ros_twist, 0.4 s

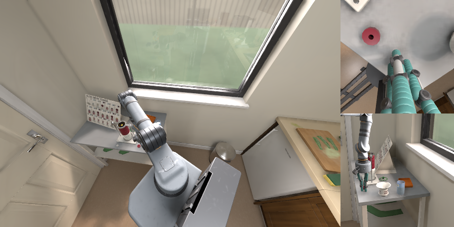R 445 -134 28, 0 1 -100, 47 -88 0, 16. Base. Camera -13 106 991, 40 -53 -75, -80 -60 0

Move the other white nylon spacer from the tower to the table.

twist: {linear: {x: -0.001, y: 0.001, z: -0.031}, angular: {x: 0.00, y: 0.00, z: 0.00}}
gripper: {position: 0.011}
cmd_vel: {linear: {x: 0.000, y: 0.000}, angular: {z: 0.000}}
